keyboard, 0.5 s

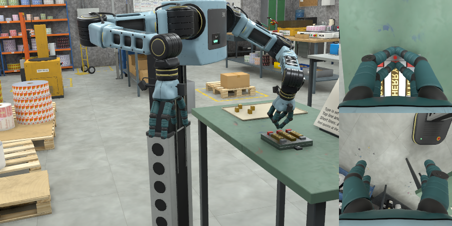R -13 299 999, 0 100 0, 46 0 89, 112, tips 19 -66 131, 19 66 131, -19 66 131, -19 -66 131. L 426 445 1481, -11 91 41, 97 0 26, 0, tips 19 5 131, 19 -7 131, -19 -6 132, -19 6 131. Base. Camera 1369, -1 25 97, 100 4 0

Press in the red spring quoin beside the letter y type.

R> a1 L> a2 f11 w2 thumb 0 4 3 index 0 -5 4 middle 0 -6 4 ring 0 6 4
